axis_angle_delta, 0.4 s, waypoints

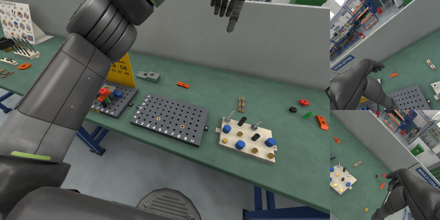R 310 -483 440, 0 0 -100, 100 0 0, 80, tips 15 -12 123, 18 106 124, 5 61 109, -13 66 115, -26 78 109. L 499 -67 429, 0 0 -100, -100 0 0, 96, tips 15 12 123, 21 -106 124, 4 -106 125, -13 -107 122, -28 -104 102. Base. Head 12 50. Camera 73 12 545, 62 13 -77, 20 -98 -1

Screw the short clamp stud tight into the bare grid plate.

right position: 0.0 0.0 0.0; gripper: 7.2; thumb: 0.0 0.0 0.0; index: -0.2 0.0 0.0; middle: 0.2 -1.7 -3.4; ring: 0.2 -2.6 -4.8; little: 0.5 -4.0 -4.6
base: 0.0 0.0 0.0
head: -0.1 -0.1
